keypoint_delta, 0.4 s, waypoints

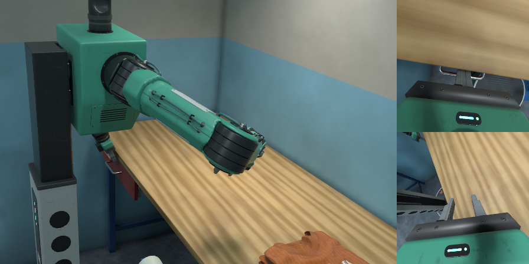R 130 689 1376, -30 77 56, 95 22 21, 42. L -341 941 1939, 36 91 19, 47 0 -88, 0. Base. Camera 1696, 2 37 93, 100 -6 0

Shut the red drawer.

R501500500499501501499501501 L510501505506497499502497507 B500500500
